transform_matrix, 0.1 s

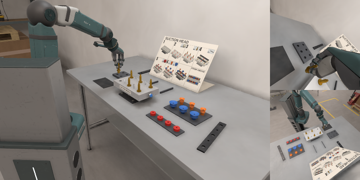R 488 -231 139, 1 0 -100, 86 -51 1, 3, tips 16 37 124, 24 55 125, 7 56 125. Base. Camera -639 -385 511, 90 4 -43, 4 -100 -1
matrix: 0.506 0.863 0.010 0.488 0.863 -0.506 -0.003 -0.231 0.003 0.010 -1.000 0.139; gripper: 0.003; thumb: 0.016 0.037 0.124; index: 0.024 0.055 0.125; middle: 0.007 0.056 0.125
base: 0.000 0.000 0.000

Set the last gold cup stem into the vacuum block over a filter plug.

matrix: 0.572 0.820 0.001 0.435 0.820 -0.572 -0.003 -0.244 -0.002 0.003 -1.000 0.145; gripper: 0.000; thumb: 0.017 0.047 0.121; index: 0.023 0.051 0.123; middle: 0.006 0.050 0.122
